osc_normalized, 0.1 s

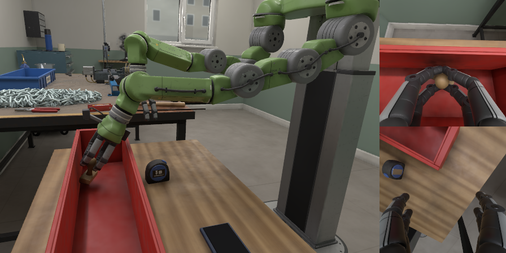R 658 -112 810, 3 12 -99, 49 -87 -9, 126, tips 18 -74 147, 18 74 147, -18 74 147, -18 -74 147. L 823 107 730, 53 0 -85, 0 -100 0, 0, tips 18 4 146, 18 -6 146, -18 -6 146, -18 5 145. Camera 786 819 1047, -32 -90 -28, -94 32 4

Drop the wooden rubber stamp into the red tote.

[-0.003, 0.001, -0.033, 0.000, 0.000, 0.000, -1.00, 0.000, 0.000, 0.000, 0.000, 0.000, 0.000, 0.000, 0.000, 0.000, 0.000, 0.000, 0.000, -0.003, 0.001, -0.032, 0.000, 0.000, 0.000, 1.00, 0.000, 0.000, 0.000, 0.000, 0.000, 0.000, 0.000, 0.000, 0.000, 0.000, 0.000, 0.000]
